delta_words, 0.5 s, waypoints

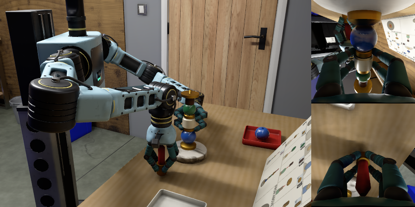R 14 461 719, 0 100 0, -98 0 21, 7, tips 19 -12 132, 19 12 131, -19 13 132, -19 -13 131. L 106 380 837, -22 0 -98, 98 0 -22, 29, tips 19 24 130, 19 -21 130, -19 -26 130, -19 27 130. Base. Camera 495, 0 35 94, 100 1 0

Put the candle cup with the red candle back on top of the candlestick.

R up 13 ccw 1 close 7t500512495i500483492m500483492r500517492 L right 0 close 15t500491498i500516494m500524491r500479493 B500500500
